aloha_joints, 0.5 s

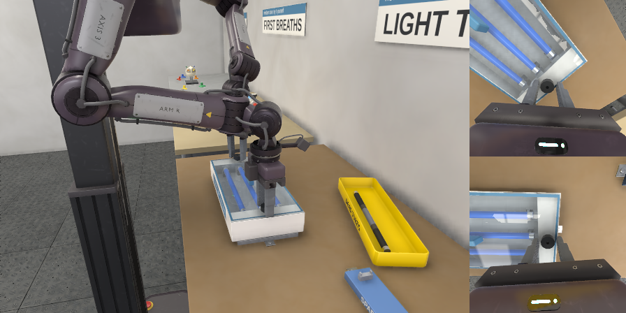R joints -29 -1 -9 109 29 -79 154, 289 -199 86, 0 0 -100, 11 -99 0, 36. L joints 73 28 -131 105 -44 -26 -158, 291 132 85, 0 0 -100, -65 76 0, 35. Torso joints 945. Base. Camera 98 -844 483, 17 91 -38, 98 -20 -3
[1.274, 0.496, -2.292, 1.837, -0.769, -0.462, -2.764, 0.32, -0.503, -0.011, -0.164, 1.908, 0.499, -1.386, 2.682, 0.33, 0.945, 0.000, 0.000, 0.000]

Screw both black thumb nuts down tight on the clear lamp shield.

[1.139, 0.587, -2.107, 1.823, -0.872, -0.530, -2.087, 0.32, -0.517, 0.044, -0.127, 1.920, 0.156, -1.400, 2.231, 0.33, 0.945, 0.000, 0.000, 0.000]
